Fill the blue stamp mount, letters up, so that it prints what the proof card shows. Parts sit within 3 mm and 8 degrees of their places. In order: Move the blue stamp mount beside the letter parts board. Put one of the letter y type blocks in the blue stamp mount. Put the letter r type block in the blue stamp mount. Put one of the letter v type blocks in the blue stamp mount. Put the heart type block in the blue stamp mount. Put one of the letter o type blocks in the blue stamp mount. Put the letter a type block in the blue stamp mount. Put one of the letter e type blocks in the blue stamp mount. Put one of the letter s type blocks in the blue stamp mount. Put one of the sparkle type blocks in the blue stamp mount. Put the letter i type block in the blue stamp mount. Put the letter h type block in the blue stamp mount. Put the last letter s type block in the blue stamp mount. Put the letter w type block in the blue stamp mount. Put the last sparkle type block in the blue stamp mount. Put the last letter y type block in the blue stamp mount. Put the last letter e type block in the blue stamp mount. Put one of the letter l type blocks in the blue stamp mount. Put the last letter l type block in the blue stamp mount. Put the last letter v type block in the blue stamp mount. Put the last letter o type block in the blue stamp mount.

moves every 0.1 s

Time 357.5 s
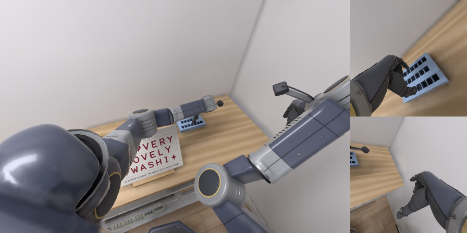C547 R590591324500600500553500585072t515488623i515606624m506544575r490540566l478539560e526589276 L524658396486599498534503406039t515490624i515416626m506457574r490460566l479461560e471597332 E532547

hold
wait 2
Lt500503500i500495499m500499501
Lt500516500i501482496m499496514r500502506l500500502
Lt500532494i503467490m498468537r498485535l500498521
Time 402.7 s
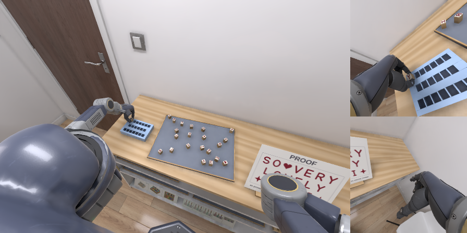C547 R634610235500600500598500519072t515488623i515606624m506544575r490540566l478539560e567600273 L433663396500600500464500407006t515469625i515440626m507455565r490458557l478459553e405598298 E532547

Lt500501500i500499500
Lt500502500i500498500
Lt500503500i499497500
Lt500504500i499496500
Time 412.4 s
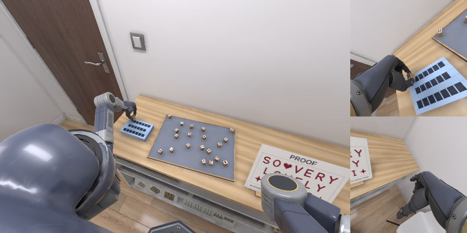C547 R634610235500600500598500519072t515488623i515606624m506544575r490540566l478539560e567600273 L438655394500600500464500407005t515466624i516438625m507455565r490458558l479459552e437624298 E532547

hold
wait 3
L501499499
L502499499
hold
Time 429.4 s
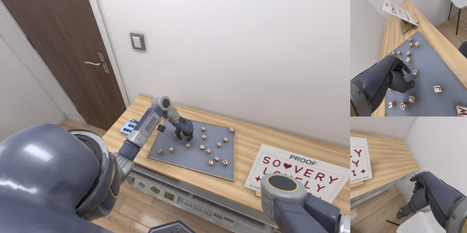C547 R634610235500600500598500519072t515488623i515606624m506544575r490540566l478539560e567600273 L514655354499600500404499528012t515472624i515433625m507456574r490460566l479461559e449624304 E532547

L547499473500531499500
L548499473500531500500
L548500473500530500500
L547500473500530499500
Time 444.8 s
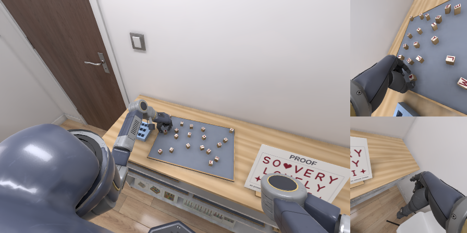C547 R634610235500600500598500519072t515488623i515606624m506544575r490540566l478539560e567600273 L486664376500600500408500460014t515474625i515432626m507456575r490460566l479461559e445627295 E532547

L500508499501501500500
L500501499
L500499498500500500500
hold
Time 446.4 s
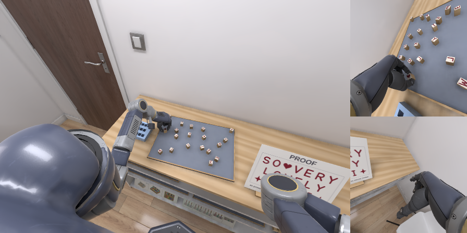C547 R634610235500600500598500519072t515488623i515606624m506544575r490540566l478539560e567600273 L485661376500600500409500459005t515467625i515439626m507456569r491460561l479461555e445627295 E532547

L484466505500490500500m500500497r499500497l500500498
L471476510500482500500
L460491515500474500500i501509497m500500497r500499498l500499499
L456498517500470500500e495502493
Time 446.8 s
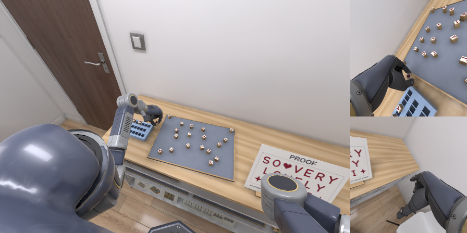C547 R634610235500600500598500519072t515488623i515606624m506544575r490540566l478539560e567600273 L472653381500600500426500433005t515467625i516439626m507456566r490460558l479460553e444627295 E532547

L456499517500470500500
L458499515500472500500r499499499l500499499
L463500513500476500500
L474504509501483501500
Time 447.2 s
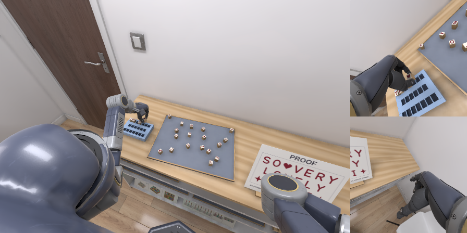C547 R634610235500600500598500519072t515488623i515606624m506544575r490540566l478539560e567600273 L455653388501600500457500410005t515467625i516439626m507456565r490459557l478459552e442627293 E532547

L484507505501489501500
L493506502
hold
L500499499
hold
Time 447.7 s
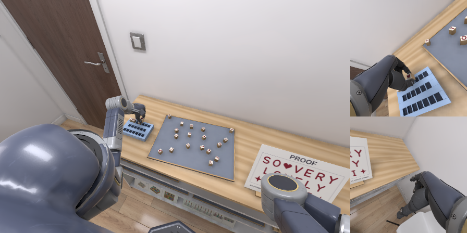C547 R634610235500600500598500519072t515488623i515606624m506544575r490540566l478539560e567600273 L452655389500600500463500407005t515467625i516439626m507456565r490459557l478459552e443628293 E532547

L500499499500499500500
L500499499
hold
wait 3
L500503499
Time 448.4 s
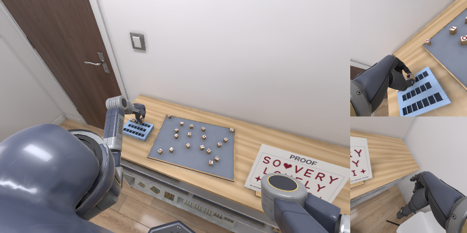C547 R634610235500600500598500519072t515488623i515606624m506544575r490540566l478539560e567600273 L452655389500600500464500407005t515467625i516439626m507456565r490459557l478459552e443628293 E532547

L500507499500499500500
L500509498
L500509498
L500508499
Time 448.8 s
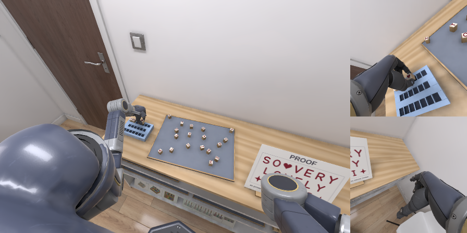C547 R634610235500600500598500519072t515488623i515606624m506544575r490540566l478539560e567600273 L452659389500600500465500406005t515467625i516439626m507456565r490459557l478459552e444628292 E532547

L500507499
L500506499
L500505499
L500503499
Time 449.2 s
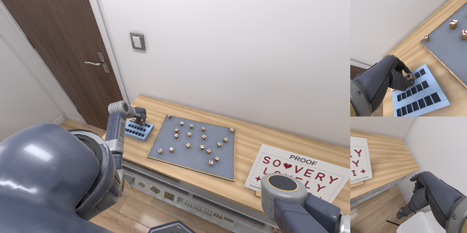C547 R634610235500600500598500519072t515488623i515606624m506544575r490540566l478539560e567600273 L452662389500600500465500406005t515467625i516439626m507456565r490459557l478459552e444629291 E532547

L500502499
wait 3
Lt501496499i501504499
Lt500499500i500501500
Lt500501500i500499500
Lt500503500i500497500
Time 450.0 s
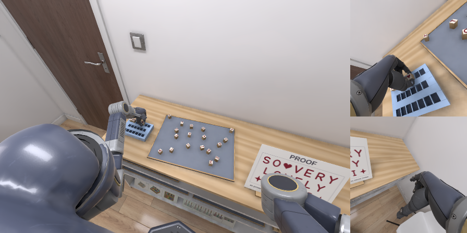C547 R634610235500600500598500519072t515488623i515606624m506544575r490540566l478539560e567600273 L452663389500600500465500406007t515469625i516438626m507456565r490459557l478459552e444629291 E532547

Lt500504500i500496500
Lt500504500i499496500m500500502r500500502l500500502
Lm500501505r500502503l500500503
Li499499499m500500504r500501506l501502505
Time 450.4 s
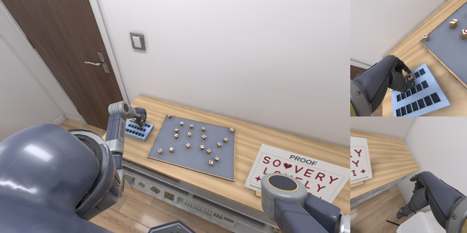C547 R634610235500600500598500519072t515488623i515606624m506544575r490540566l478539560e567600273 L452663389500600500465500406013t515473625i515434626m507456566r490459559l478459553e444629291 E532547

Lt500500499m499499504
Lm499499503r500499503l501501503
L501494499r500500502l500500502
L501485499m500500502r500500502
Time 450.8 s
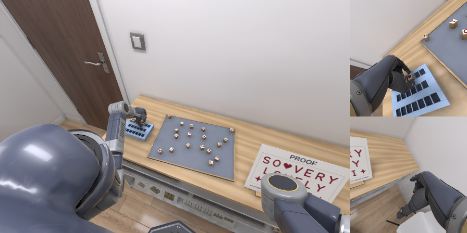C547 R634610235500600500598500519072t515488623i515606624m506544575r490540566l478539560e567600273 L452662389500600500465500406013t515473624i515433625m506456571r490460564l479461558e444629291 E532547

L511480498500496500500i500501500m500500502
L528482496500490500500r500500501
L545489494500485500500m500500502
L556495493500481500500
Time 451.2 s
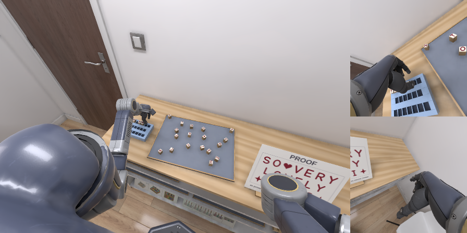C547 R634610235500600500598500519072t515488623i515606624m506544575r490540566l478539560e567600273 L463655388500600500478500403013t515473624i515433625m506456573r490460566l478460559e448630291 E532547

L560499493500480500500e515502502
L561501493500479500500e514499509
L560501494500479500500e516496517
L560501494501479500500e520492524
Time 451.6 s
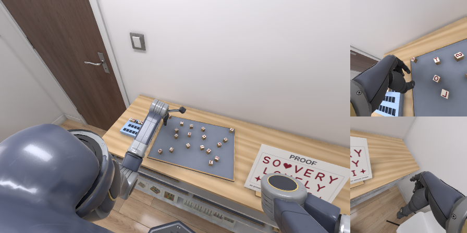C547 R634610235500600500598500519072t515488623i515606624m506544575r490540566l478539560e567600273 L489655385500600500508500400013t515473624i515433625m506456574r490460566l478460559e455629294 E532547

L560501493501479500500
L560501493500479499500
L560501493500479499500
L560500494500480500500
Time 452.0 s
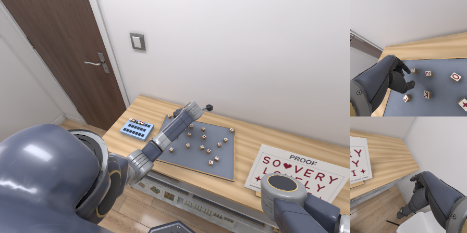C547 R634610235500600500598500519072t515488623i515606624m506544575r490540566l478539560e567600273 L515656383500600500538500408013t515473624i515433625m506456574r490460566l478460559e468623307 E532547

L558500494500481500500
L554501494500482499500
L542504494500485499500
L525509495500491499500
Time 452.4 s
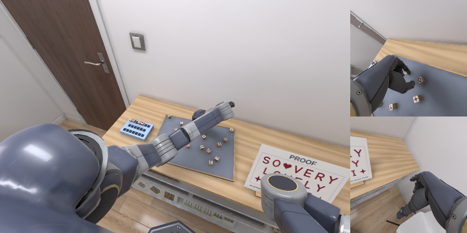C547 R634610234500600500598500519072t515488623i515606624m506544575r490540566l478539560e566600273 L538657381499600500561500421013t515473624i515433625m506456574r490460566l478460559e490611314 E532547

L510510497500496499500
L502506499
hold
L499499499500500500500
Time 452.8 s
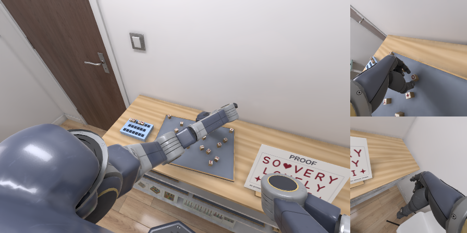C547 R634610234500600500598500519072t515488623i515606624m506544575r490540566l478539560e567600273 L541660380500600500564500423013t515473624i515433625m506456574r490460566l478460559e493609314 E532547

L499499499
hold
hold
hold
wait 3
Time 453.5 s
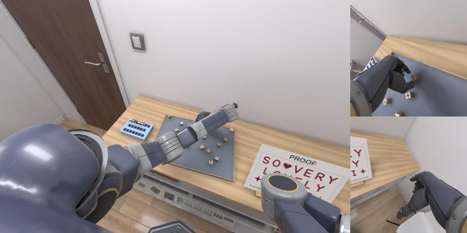C547 R634610234500600500598500519072t515488623i515606624m506544575r490540566l478539560e567600273 L541660380500600500564500423013t515473624i515433625m506456574r490460566l478460559e493609314 E532547

L499506501t500501500i500499500
L500512502500499500500
L500514501
L499512500
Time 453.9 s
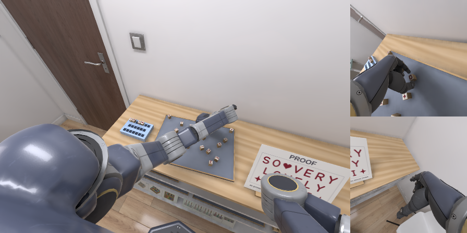C547 R634610234500600500598500519072t515488623i515606624m506544575r490540566l478539560e567600273 L542664381500600500565500424014t515474624i515433625m506456574r490460566l478460559e495608314 E532547

L498507499
hold
hold
hold
Lt500497500i500504500
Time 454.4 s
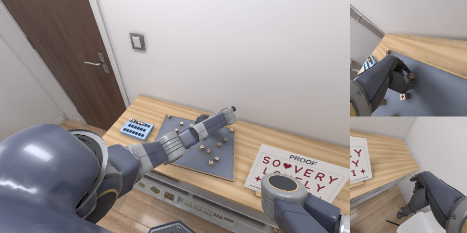C547 R634610234500600500598500519072t515488623i515606624m506544575r490540566l478539560e567600273 L541667381500600500565500424014t515474624i515432625m506456574r490460566l478460559e495609314 E532547

Lt500496500
Lt500496500i500505500
Lt500496500i500505500
Lt500497500i500505500
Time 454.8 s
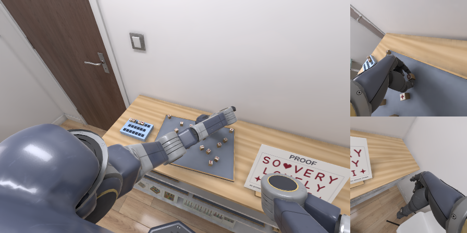C547 R634610234500600500598500519072t515488623i515606624m506544575r490540566l478539560e567600273 L541667381500600500565500424007t515470624i515438626m506456574r490460566l478460559e495609314 E532547

Lt500497500i501505500
Li501504499m500500499
Lt501494498i501507497m500500497r500500497l501500498
L499498499
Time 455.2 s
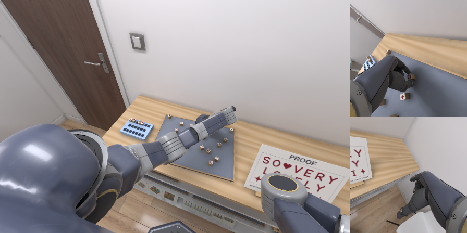C547 R634610234500600500598500519072t515488623i515606624m506544575r490540566l478539560e567600273 L541667381500600500565500424006t515469625i516440626m506456574r490460566l478461559e495609314 E532547

L499490499t501491498i501508498m500500497r500500497l501500497
L498479499m500500497r500500497
L490470500500503500500m500500497l500500498
L479467501500507500500m500500497r500500497l500500498e474511505
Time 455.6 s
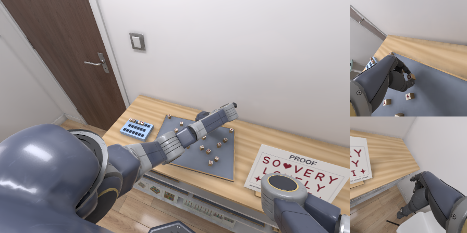C547 R634610234500600500598500519072t515488623i515606624m506544575r490540566l478539560e566600273 L540659381500600500564500423005t515469624i516440626m506456569r490460561l479460556e492610314 E532547

L460478503500514500500e456522499
L445492504500520500500m500500497r500499498l500499498
L438499503500522500500
L438499503500522500500
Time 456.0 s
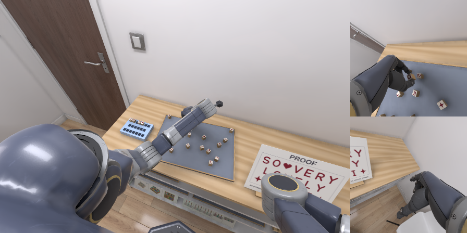C547 R634610234500600500598500519072t515488623i515606624m506544575r490540566l478539560e567600273 L519653383500600500541500409006t515468624i516440626m506456566r490459559l478460553e471621309 E532547

L439499504500522500500m500500498r500499499l500499499
L440499504500522500500
L440499504500522501500
L439499504500522501500
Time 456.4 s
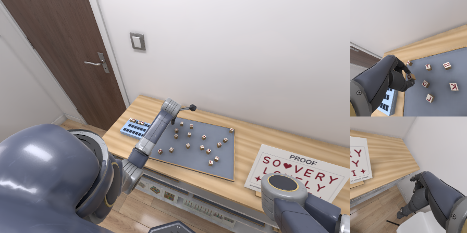C547 R634610235500600500598500519072t515488623i515606624m506544575r490540566l478539560e567600273 L493653385500600500509500400006t515468624i516440626m506456564r490459558l478459552e456629296 E532547

L438499504500522500500e479504483
L439499504501522500500e479500490
L443499503501521501500
L449500503500519501500
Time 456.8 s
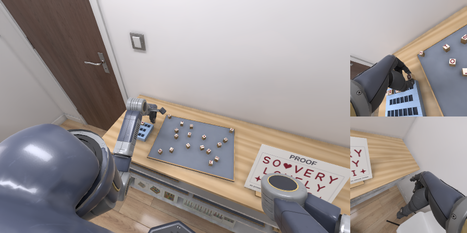C547 R634610235500600500598500519072t515488623i515606624m506544575r490540566l478539560e567600273 L467653387500600500477500403006t515468624i516440626m506456564r490459558l478459552e448630290 E532547

L464504501500514500500
L479507500500508500500
L491506500
hold
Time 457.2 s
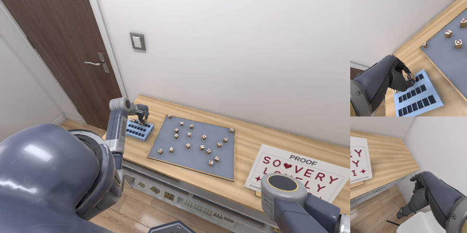C547 R634610235500600500598500519072t515488623i515606624m506544575r490540566l478539560e567600273 L456655387500600500464500407006t515468624i516440626m506456564r490459558l478459552e444629291 E532547

hold
hold
hold
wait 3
L500503498
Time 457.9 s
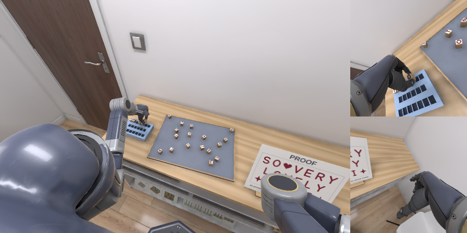C547 R634610235500600500598500519072t515488623i515606624m506544575r490540566l478539560e567600273 L456655387500600500464500407006t515468624i516440626m506456564r490459558l478459552e444629291 E532547

L501506498
L501509499
L501510499
L500509499
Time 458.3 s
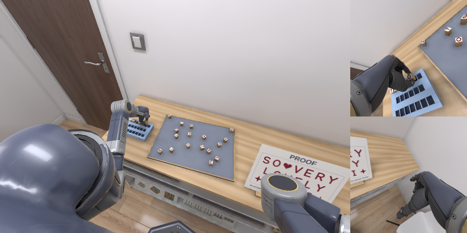C547 R634610235500600500598500519072t515488623i515606624m506544575r490540566l478539560e567600273 L456659387500600500464500407006t515468624i516440626m506456564r490459558l478459552e445629290 E532547

L500507499
L500505499
L500504499
L500503499
